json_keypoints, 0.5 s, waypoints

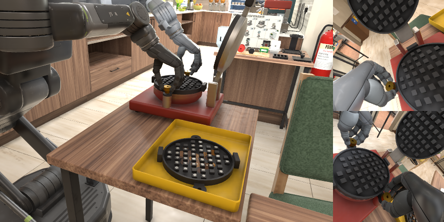R 517 73 866, -1 1 -100, 89 46 0, 18, tips 15 31 124, 21 65 125, 4 64 124, -12 59 122, -27 61 109. L 518 280 865, -2 1 -100, -98 -18 1, 18, tips 16 -31 124, 22 -64 126, 4 -64 125, -13 -58 121, -27 -60 110. Base. Camera 784 -612 1116, -33 85 -42, 92 38 5
{"right": {"points": [518.0, 71.5, 985.9, 500.2, 64.1, 865.9, 533.9, 81.6, 865.9], "thumb": [15.0, 31.4, 123.8], "index": [21.2, 65.0, 125.1], "middle": [3.6, 63.6, 124.4], "ring": [-12.2, 59.1, 121.6], "little": [-27.5, 61.1, 109.4]}, "left": {"points": [520.1, 278.9, 985.4, 499.5, 276.3, 865.7, 537.1, 283.1, 865.2], "thumb": [15.9, -30.7, 124.0], "index": [21.9, -63.9, 125.7], "middle": [4.2, -63.8, 124.7], "ring": [-12.6, -58.3, 121.4], "little": [-27.1, -59.8, 109.6]}, "base": [0.0, 0.0, 0.000]}

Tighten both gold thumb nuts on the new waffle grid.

{"right": {"points": [519.1, 71.6, 986.0, 507.6, 76.3, 866.1, 529.2, 68.5, 865.9], "thumb": [16.6, 56.5, 113.9], "index": [20.1, 49.1, 120.2], "middle": [4.2, 55.9, 121.5], "ring": [-12.2, 59.0, 121.7], "little": [-27.4, 60.9, 109.4]}, "left": {"points": [518.5, 281.1, 986.5, 509.3, 288.3, 866.5, 528.2, 274.4, 866.5], "thumb": [15.3, -50.7, 117.0], "index": [20.6, -49.2, 120.8], "middle": [4.6, -58.4, 122.5], "ring": [-12.6, -59.0, 121.3], "little": [-27.0, -59.8, 109.6]}, "base": [0.1, 0.3, 0.000]}
